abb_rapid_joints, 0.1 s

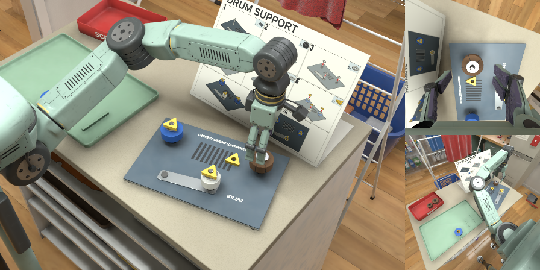R joints 3 113 82 76 68 103 -10, 618 -396 109, -1 1 -100, -96 -28 1, 85. Torso joints 578. Base. Camera -75 -801 980, 52 44 -73, 65 -76 0
MoveAbsJ [3.4,113.4,82.0,76.5,68.1,103.1,-10.4], vmax, fine, tool0;
g_MoveTo 85.4;
Set_torso [578.3];
Set_base [0.0,0.0,0.0];

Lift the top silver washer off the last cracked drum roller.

MoveAbsJ [3.8,113.0,82.4,76.7,68.7,102.2,-10.7], vmax, fine, tool0;
Set_base [-0.2,-0.1,0.0];
